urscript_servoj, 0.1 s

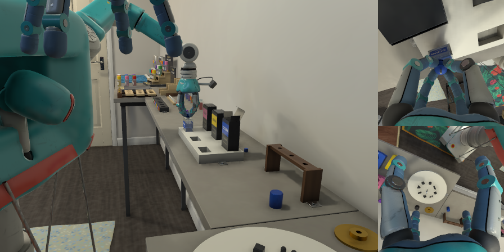R joints 104 56 -55 121 123 -102 5, 294 -141 324, 0 0 -100, 0 100 0, 126, tips 0 -73 123, 72 0 123, 0 72 123, -72 0 123. L joints 42 119 -74 102 -65 58 -54, 264 634 91, 1 -2 -100, 72 -69 2, 15, tips 0 14 123, 14 0 122, 0 -15 123, -15 0 123. Torso joints 468. Base. Camera 424 -423 321, -14 96 -25, 99 15 1
servoj([1.8177, 0.9757, -0.9645, 2.1131, 2.1524, -1.7758, 0.0808]) # right
rq_move(0) # right
set_thumb([0.000, -0.073, 0.123]) # right
set_index([0.072, 0.000, 0.123]) # right
set_middle([0.000, 0.072, 0.123]) # right
set_ring([-0.072, 0.000, 0.123]) # right
servoj([0.7359, 2.0856, -1.2888, 1.7865, -1.1406, 1.0136, -0.9503]) # left
rq_move(224) # left
set_thumb([0.000, 0.014, 0.123]) # left
set_index([0.014, 0.000, 0.122]) # left
set_middle([0.000, -0.015, 0.123]) # left
set_ring([-0.015, 0.000, 0.123]) # left
set_torso([0.468])
set_base([0.000, 0.000, 0.0000])

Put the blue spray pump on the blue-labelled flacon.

servoj([1.8187, 0.9740, -0.9650, 2.1123, 2.1524, -1.7759, 0.0819]) # right
servoj([0.7414, 2.0830, -1.2996, 1.7848, -1.1465, 1.0102, -1.4125]) # left
rq_move(254) # left
set_thumb([0.000, -0.004, 0.113]) # left
set_index([-0.008, -0.005, 0.109]) # left
set_middle([-0.002, 0.011, 0.107]) # left
set_ring([0.005, -0.005, 0.111]) # left
set_base([0.000, 0.000, 0.0002])
